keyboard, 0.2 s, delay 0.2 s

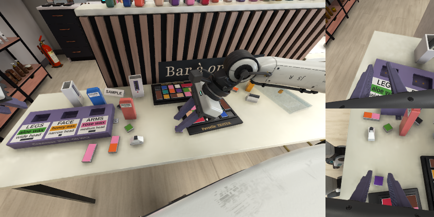R 59 376 266, -47 88 0, -1 -1 100, 41. L -514 313 284, -33 79 52, 85 0 53, 35. Base. Camera 430, 0 74 67, 100 0 0

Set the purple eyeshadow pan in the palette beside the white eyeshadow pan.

R> f10
